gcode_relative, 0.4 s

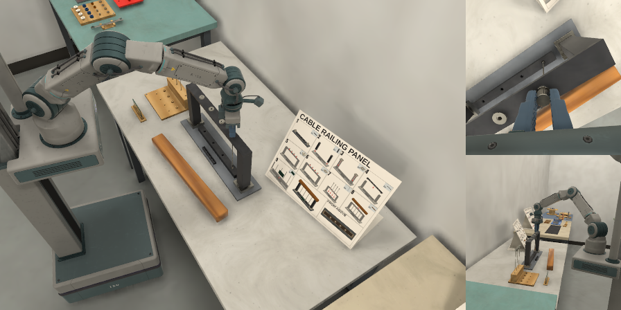R 626 -213 243, 0 0 -100, -26 -97 0, 16. Base. Camera 350 -1079 1220, 19 60 -77, 95 -31 0

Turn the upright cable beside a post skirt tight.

G91 G1 X0.2 Y0.3 Z0.3 A-0.1 B0.0 C-27.7 S7.2
